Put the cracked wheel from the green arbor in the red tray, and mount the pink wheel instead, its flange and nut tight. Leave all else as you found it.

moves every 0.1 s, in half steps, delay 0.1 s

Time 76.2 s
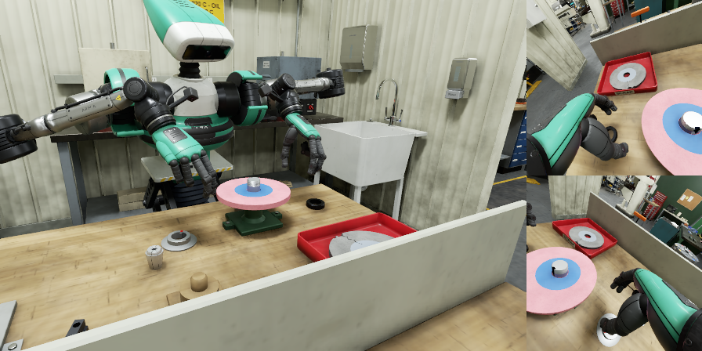C519 R468560403512599511570499429058t515511624i524584626m506584625r490541566l478539559e363538417 L531559445487598485415497553058t515486624i523413626m506413625r490460565l478461559e564511537

R460506481485496517500t500501500i500499500 L542504518517474486500t500507500i500501500r500500501l500500501
R464514483487496515500t500504500i500498500m500497500 L541506516517474486500
R472526487489496511500t500498500i500499500m500499500 L540514515517476489500
R484538492 L530528512514482492500e498496484
R492546496497500502500m500501500 L520542510509486493500
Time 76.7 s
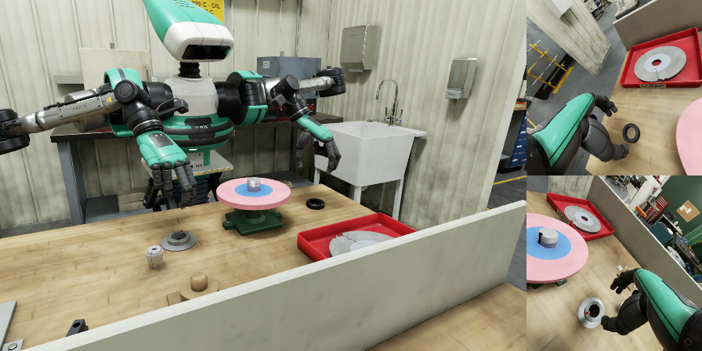C519 R459566399501600501573500431053t515513624i524581626m506581625r490541566l478539559e357536420 L542562450498600498406499533064t515492624i523413626m506414625r490460566l478461560e563510532

R497548500 L511552504
R500544500 L504556502
R500532500 L501542502
R500518500 L500526500500500500500
L498512501
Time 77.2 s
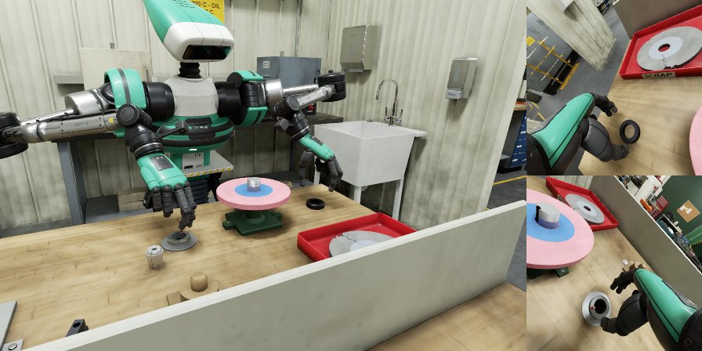C519 R459576399500600500573500431055t515512624i524581626m506582625r490541566l478539559e356538422 L543574451500600500405500530064t515492624i523413626m506414625r490460566l478461560e564514530

hold
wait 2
R500500500
R500502500
R500508503500498500500
R501516504
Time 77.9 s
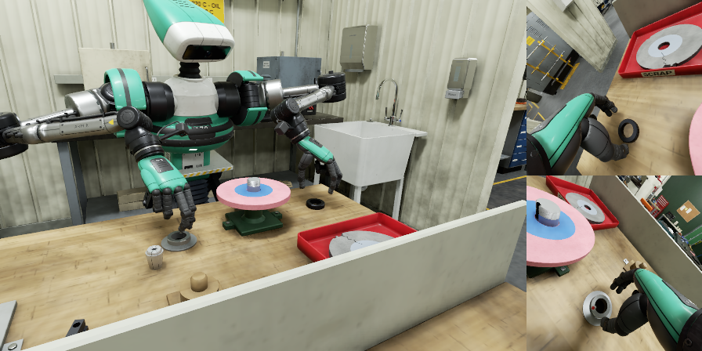C519 R459577399500600500573500432055t515512624i524581626m506582625r490541566l478539559e356538422 L543575451500600500405500530064t515492624i523413626m506414625r490460566l478461560e564514530

R501528504
R502538503
R502536503500498500500
R501530502
R500520500
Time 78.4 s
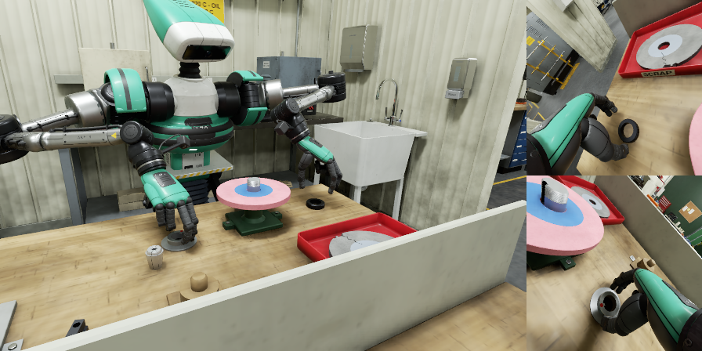C519 R459586399500600500574500433055t515512624i524581626m506582625r490541566l478539559e356541423 L543575451500600500405500530064t515492624i523413626m506414625r490460566l478461560e564514530

R498512501
R498506501
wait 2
Rt500503500i500497500m500498501
Rt500505500i500495500m500495501
hold
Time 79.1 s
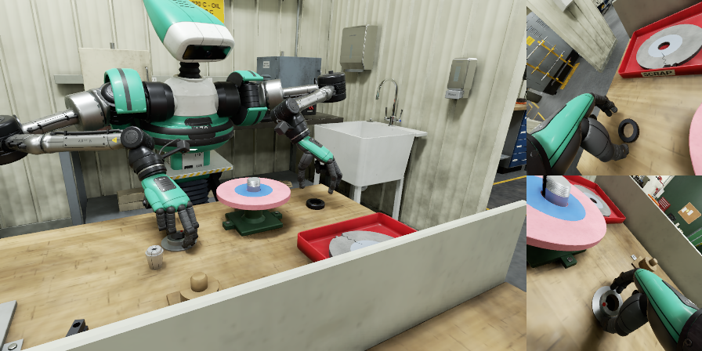C519 R459587399501600499574499433054t515512624i524580626m506581625r490541566l478539559e355541423 L543575451500600500405500530064t515492624i523413626m506414625r490460566l478461560e564514530

Rt500501500i500495500m500495500
Rt500499500i500495500m500494500
Ri500499500
Rm500494500
Rm500494500
Rt500501500i500498500m500499500
Rt501514498i499492498m500493498r500500499l501500499
Rt502527495i499486497m500487496r500500497l501500497
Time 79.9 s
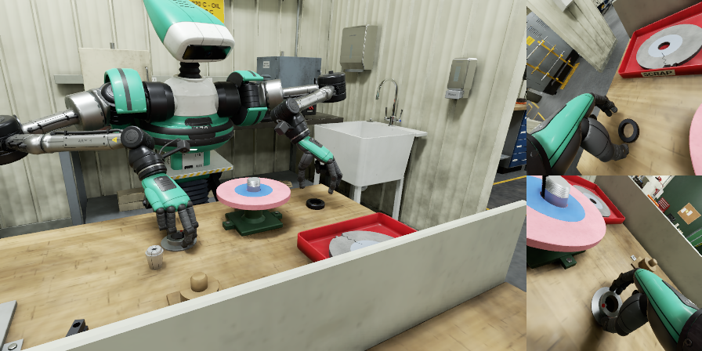C519 R460587399501600499574498433050t515512624i524575626m506579626r490541566l478539559e355541423 L543575451500600500405500530064t515492624i523413626m506414625r490460566l478461560e564514530

Rt503536491i498481496m500482495
Ri498482496m500486496r500500497
R498502501i498480495m499485496r500500497l501501497
R498494501t502529493i498481496m499486497
R501474502t502526494i499484496m500488497r500500497
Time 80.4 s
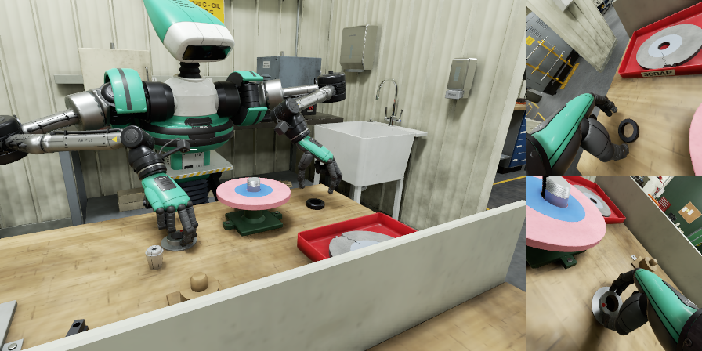C519 R459586400500600500574500433042t515517624i524574625m506575625r491541561l479539555e355541423 L543575451500600500405500530064t515492624i523413626m506414625r490460566l478461560e564514530

R505450503t502523495i499486497m500490497r499500497l500500498
R511426507t501518497i499489498m500493498l500500498
R513410510t501515498i498491499m500494499r500501497e525486480
R519406511500498500500t501512498i498492498m500496499r500501498l500501499e532484475 L500500500
R523414513500492500500t501511498i499493498l500501499
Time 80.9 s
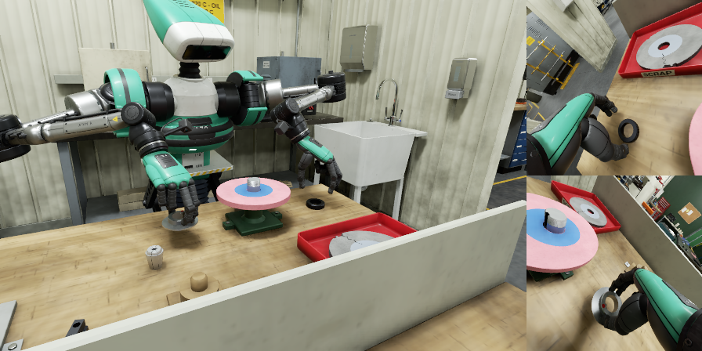C519 R462569401500600500574499433043t515516624i524573626m506574625r490541558l479540552e360538419 L543575451500600500405500530064t515492624i523413626m506414625r490460566l478461560e564514530

R530434519501484502500t501511499m500497499r499501499
R537454522501476502500t502513499i499492499m500495499l500501499
R544470524500470500500t502519497i499489498m500493498r500501499
R547478527500466500500t502521496i498488498m500492498r500501499
R549484530500464500500t502521496i498487498m500491498
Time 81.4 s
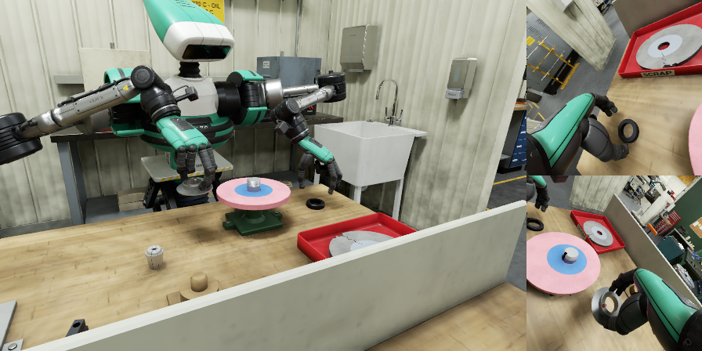C519 R471556407500600500586500449043t515516625i524573626m506574625r490542556l478542551e373539412 L543575451500600500405500530064t515492624i523413626m506414625r490460566l478461560e564514530

R549484530499464498500t502519497
R552488531499470498500t502518497i499488498m500492498
R553492532500476500500t502517497i499489497m500493498
R558498536500484500500t501515498i499490498m500494499
R561504536500490500500t501513498i499491498m500495499
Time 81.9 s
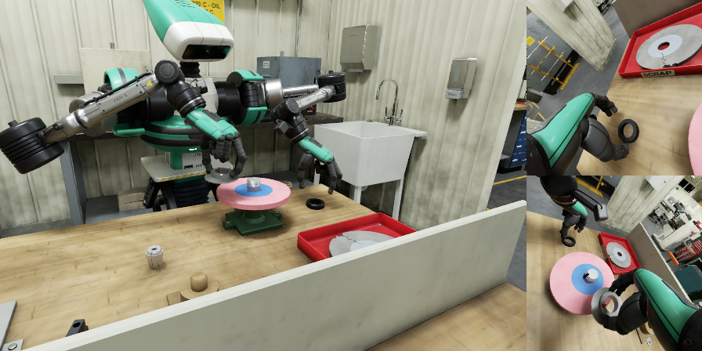C519 R485553415499600500597501475043t515516625i524573626m506574625r490543556l478542551e388541408 L543575451500600500405500530064t515492624i523413626m506414625r490460566l478461560e564514530

R558506536e557500491
R550506532
R534504521t501513498i498492498
R521502514
R509500505500500497500
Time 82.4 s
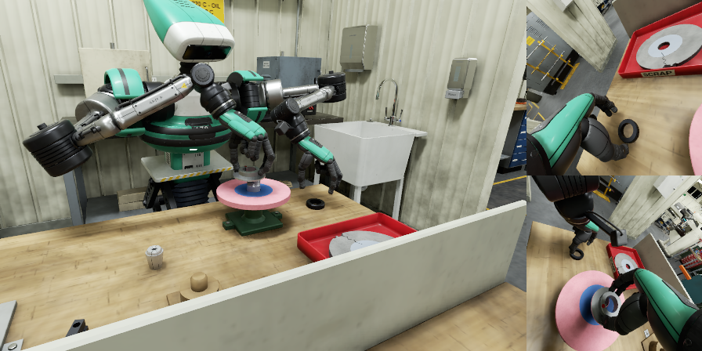C519 R498555423499600500598501478043t515515625i524573626m506574626r490543556l478542551e400541407 L543575451500600500405500530064t515492624i523413626m506414625r490460566l478461560e564514530

Rt502515497i499491498
Rt502517497i499490498m500494498
R498498501t502518497i499489498m500493498
Rt501519497
R501498502497500500500
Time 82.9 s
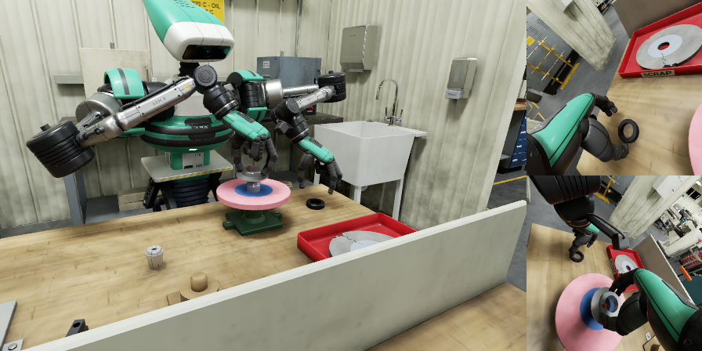C519 R499555424500600500598500478043t515515624i524573626m506574625r490543556l478542551e400541408 L543575451500600500405500530064t515492624i523413626m506414625r490460566l478461560e564514530

R502500503t501518497
R502504506496500501500
R502508506494500499500
R501512504t501517498m500494498
R500514503
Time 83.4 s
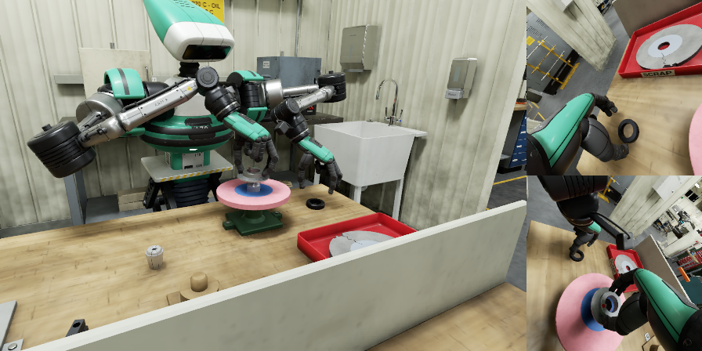C519 R500557424501600496598499478043t515515624i524573626m506574625r490543556l478542551e401542408 L543575451500600500405500530064t515492624i523413626m506414625r490460566l478461560e564514530

R500510500
R500506500
hold
Rt502516498i499491499
Rt502515498m500495499
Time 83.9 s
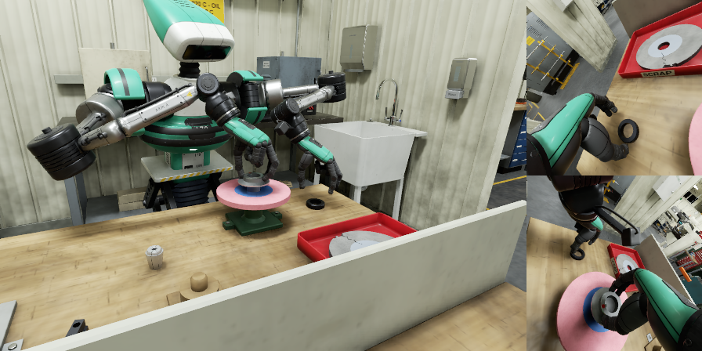C519 R500559425501600496598499478043t515515625i524573626m506574625r490543556l478542551e400543408 L543575451500600500405500530064t515492624i523413626m506414625r490460566l478461560e564514530

Ri499491498
Rt501514498
R500500500t501513498i499492498m500496499
R500504500
R498510501
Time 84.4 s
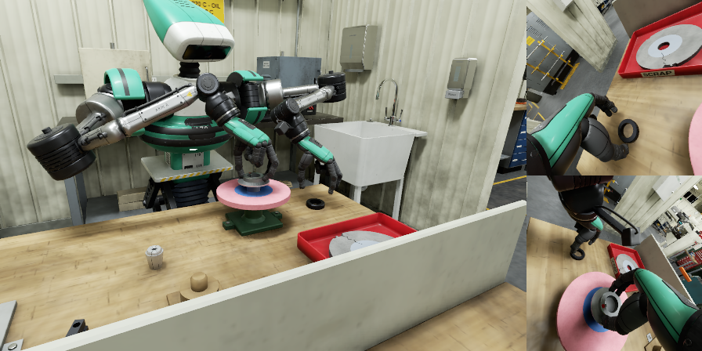C519 R500560424501600496598499478043t515515625i524573626m506574625r490543556l478542551e400543408 L543575451500600500405500530064t515492624i523413626m506414625r490460566l478461560e564514530

R498514501t502515498i498491498m500495499
R500516500t502516497i498490498
R500516500m500494498
R498510501t501517497
R500506503t501516498
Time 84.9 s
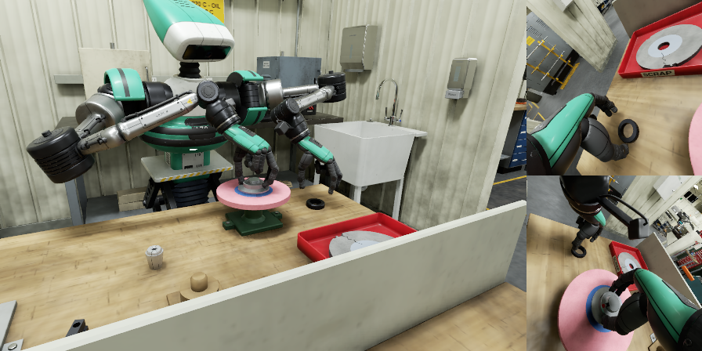C519 R500564424501600496598499478043t516515624i523573626m506574625r490543556l478542551e399545408 L543575451500600500405500530064t515492624i523413626m506414625r490460566l478461560e564514530

hold
Rt501517498
Ri499489498
hold
R500502500t501513498i499492498m500495499 L500500500
R500502500500504500500t500504500i500497500m500498500 L500504500
R500502500500506500500t500499500i500501500m500501500 L500510500500502500500
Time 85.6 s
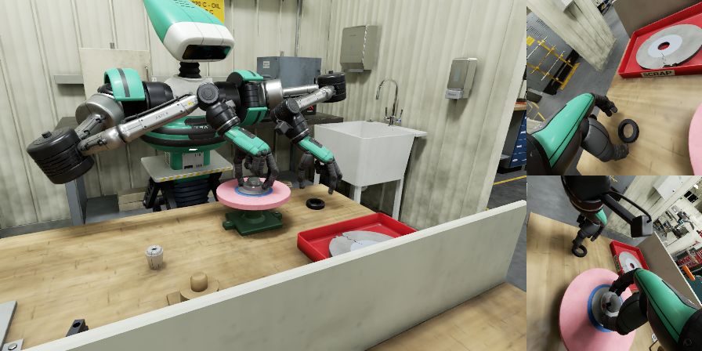C519 R500564425501600496598499478043t515515625i523573626m506574625r490543556l478542551e399545409 L543575451500600500405500530064t515492624i523413626m506414625r490460566l478461560e564514530

R500500500t500499500i500502500m500501500 L502518499500506500500
R500500500500504500500t501498500i499502500m500502500 L500524497500508500500
R500494500t501498500i500503500m500503500 L499526498500508500500
R498488501t501495500i500507500m500507500r500499501l500499501 L500524500500506500500
R498478501t500491500i500513500m500511500r500497503 L500520500e501500502
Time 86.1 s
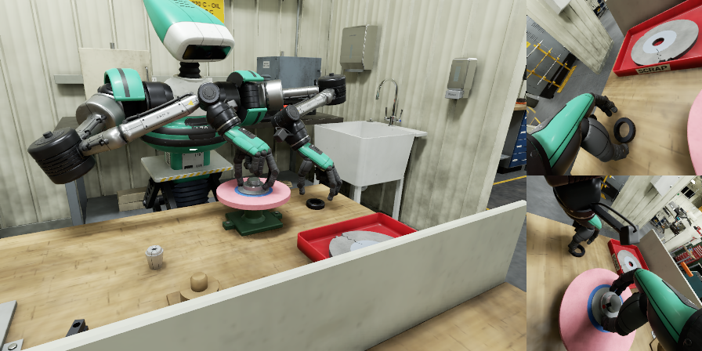C519 R500564425500600496597499474050t515512625i523576626m506577625r490543556l478542551e400545408 L543581451500600501406500535064t515492624i523413626m506414625r490460566l478461560e564517530

R500470500t500493500m500510500r500498506l500498505 L500516500
R500466500t500496500r500499504l501499504 L499514498
R500470500r500500503l501498504 L498516501
R500474500r500500502l501500504 L500512500
R500482500r500500502l500500504
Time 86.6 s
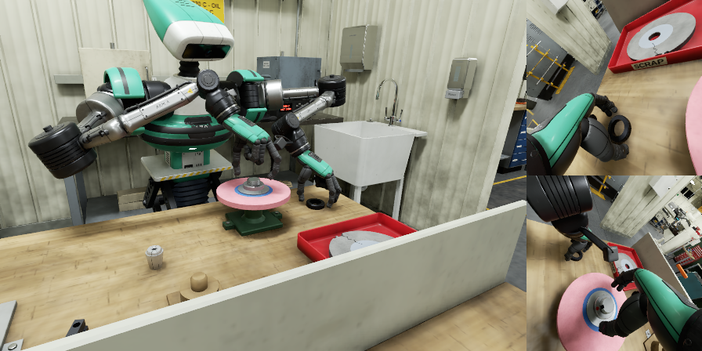C519 R500557425500600496597499474068t515505625i523588626m506588625r490540561l479539555e401541408 L543585450500600501407500536064t515492624i523413626m506414625r490460566l478461560e564517529

Rt500501500r500500502 L500502500
Rr500500502
Rr500500502
Rr500500502
Lt500496500i500502500m500503500
Lt500491500i500507500m500508500
Lt500487500i500511500m500512500
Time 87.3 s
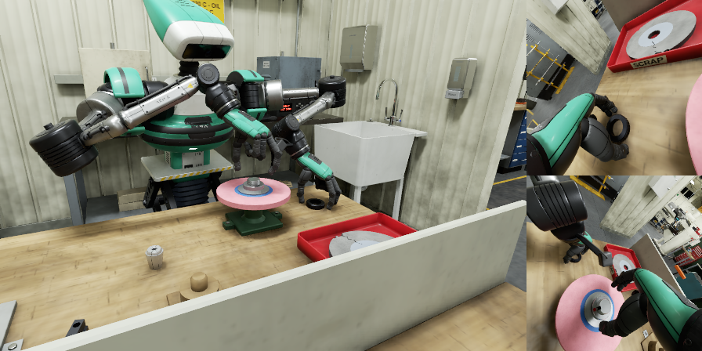C519 R500555425500600496597499474068t515505625i523588626m506588625r490540566l478539559e402541408 L543586450500600501407500536061t515491624i523414626m506415625r490460566l478461560e564517529

Li500511500m500511500
Lt500502500i500505500m500505500
Lt500497499m500503499
Lt501482497i499508498m500508497r500499498l501500498
Lt502468492i499513497m500513495r500500497
L500498503t503465491i499516497m499516495l501499497
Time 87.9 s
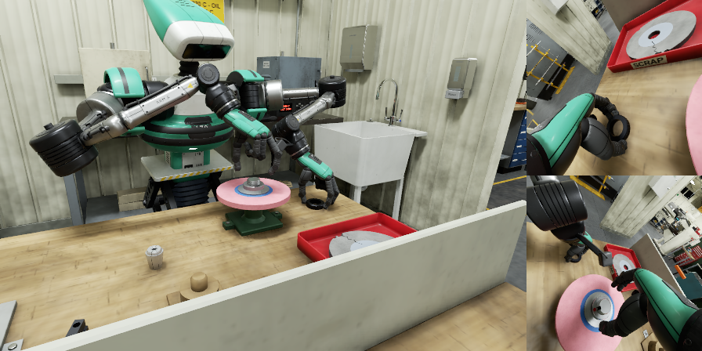C519 R500555425500600496597499474068t515505625i523588626m506588625r490540566l478539559e402541408 L543586450500600501407500536044t515484624i523424625m506424625r490460565l479461559e564517529

R499494498500502500500 L500494503m499517495r500500497
R493488495500504500500 L500488500t503469492i498516497r500500497l501500497
R483484485503508498500 L498472497500498500500t502472493i498515497m500515496r500500497l500500498
R473484473506514495500 L495454497500494500500t502475494i498512497m501513497r500500497l500500498
R461486460509520493500 L489432493499488498500t501478495i499511498m501511497r500500497l500500498
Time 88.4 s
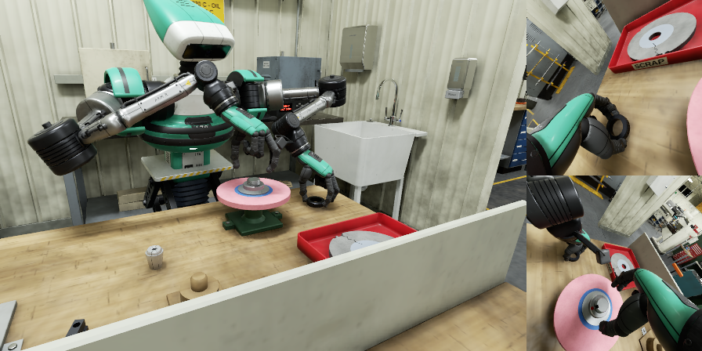C519 R498552422501600498595498470068t515505625i523588626m506588625r490540566l478539559e399540408 L543582450500600501406500535043t515483624i524425626m505424625r490460561l479460555e564516529

R451488450511524491500 L485418491499482498500t501481496i499509498m500510497l500499498e491462479
R444490442511526489500 L477414487500480500500t501482497m500509498r500499497l500499498e483458465
R442492442514528489500 L468416482501478502500t501483497i499508499l500499498e481462456
R442492442514528489500e427492517 L455430475501476502500e470458439
R444492442513528490500 L441448467500476500500t501481497r500499499l500499499e456442428
